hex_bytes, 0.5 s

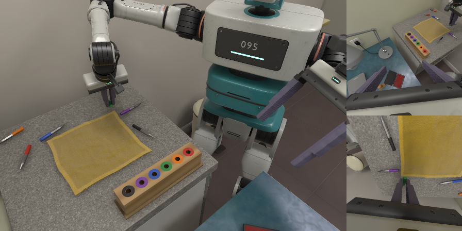R -235 564 692, -16 93 34, -89 1 -46, 12. L 230 392 359, -59 79 -15, -24 0 97, 128. Base. Camera 1517, 0 68 74, 100 0 0

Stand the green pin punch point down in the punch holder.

BB772342380EC7C79DFFE800800800800800800000800800800
